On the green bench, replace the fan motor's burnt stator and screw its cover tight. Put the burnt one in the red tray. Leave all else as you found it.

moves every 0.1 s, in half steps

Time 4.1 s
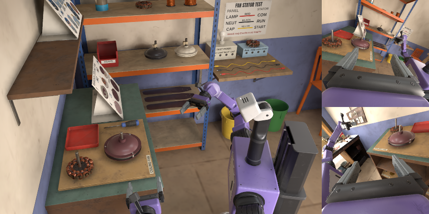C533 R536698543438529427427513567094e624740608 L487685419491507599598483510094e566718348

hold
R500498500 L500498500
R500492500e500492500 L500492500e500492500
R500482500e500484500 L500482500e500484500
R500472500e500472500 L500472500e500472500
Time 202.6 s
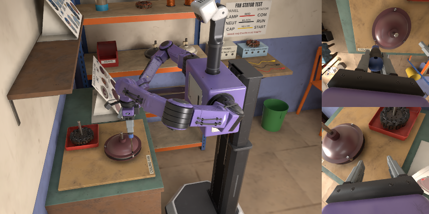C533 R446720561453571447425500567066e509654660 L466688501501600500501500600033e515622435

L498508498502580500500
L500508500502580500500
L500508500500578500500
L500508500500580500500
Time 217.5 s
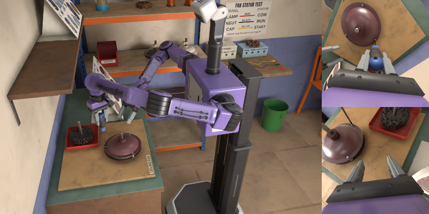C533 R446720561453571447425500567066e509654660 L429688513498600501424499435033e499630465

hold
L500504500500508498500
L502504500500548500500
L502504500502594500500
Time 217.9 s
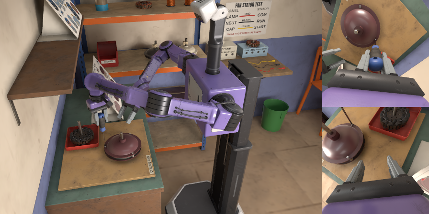C533 R446720561453571447425500567066e509654660 L429688513499600501415499447033e499630466

L502504500502628500500
L502504500502638498500
L502504502500640500500
L502504502500640500500
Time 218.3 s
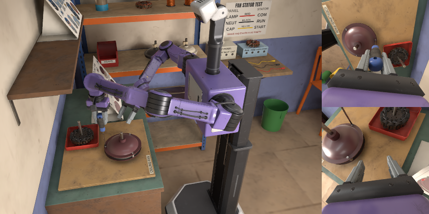C533 R446720561453571447425500567066e509654660 L429688513500600502404500527033e499630466

L502504500502642500500
L502504500502642500500
L502504498502642500500
L502504500502642500500
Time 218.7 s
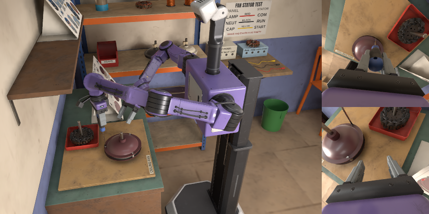C533 R446720561453571447425500567066e509654660 L430688513501600501457500590033e499630467

L500504500502640500500
L500504500500640500500
L500504500502640500500
L500504500502642500500
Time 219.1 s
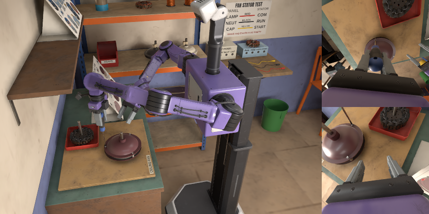C533 R446720561453571447425500567066e509654660 L430688513501600499540500592033e499630468

L500504500502642500500
L500504500502642500500
L498504500502642498500
L498504500502642498500
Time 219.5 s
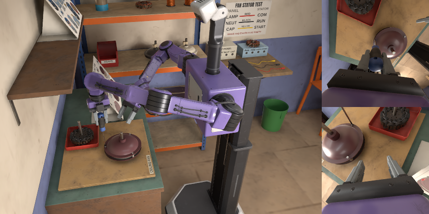C533 R446720561453571447425500567066e509654660 L429688513501600498596500529033e499629468

L500504500502640498500
L500504500502640500500
L500504500502640500500
L500504502502634500500
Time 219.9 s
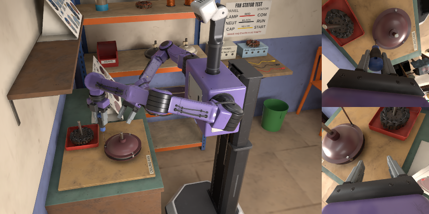C533 R446720561453571447425500567066e509654660 L429688513499600498585500447033e500629467

L500498502502594498500
L500490502500540498500
L502490502500464498500
L502490500500406500500
